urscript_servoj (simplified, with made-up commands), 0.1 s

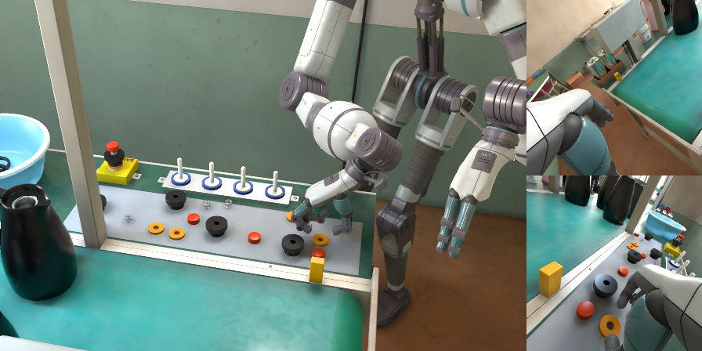R joints 46 -2 -67 93 -13 -111 106, 551 210 24, 10 12 -99, 72 -69 -1, 30, tips 25 23 133, 25 93 135, 9 54 93. L joints 14 39 27 128 34 -96 21, 516 523 250, 0 0 -100, -94 -34 0, 119, tips 21 14 152, 30 -130 154, 6 -130 154. Torso joints 513. Base. Camera 1369 933 992, -53 -61 -59, -77 64 3
right: servoj([0.8073, -0.0396, -1.1719, 1.6279, -0.2344, -1.9290, 1.8527])
right: rq_move(192)
right: set_thumb([0.025, 0.023, 0.133])
right: set_index([0.025, 0.093, 0.135])
right: set_middle([0.009, 0.054, 0.093])
left: servoj([0.2379, 0.6820, 0.4670, 2.2320, 0.6015, -1.6799, 0.3709])
left: rq_move(0)
left: set_thumb([0.021, 0.014, 0.152])
left: set_index([0.030, -0.130, 0.154])
left: set_middle([0.006, -0.130, 0.154])
set_torso([0.513])
set_base([0.000, 0.000, 0.0000])

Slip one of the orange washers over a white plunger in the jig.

right: servoj([0.8113, -0.0400, -1.1802, 1.6245, -0.2325, -1.9295, 1.8681])
right: set_index([0.024, 0.093, 0.135])
right: set_middle([0.009, 0.054, 0.092])
left: servoj([0.2377, 0.6815, 0.4685, 2.2330, 0.6027, -1.6798, 0.3708])
set_base([0.000, 0.000, 0.0002])
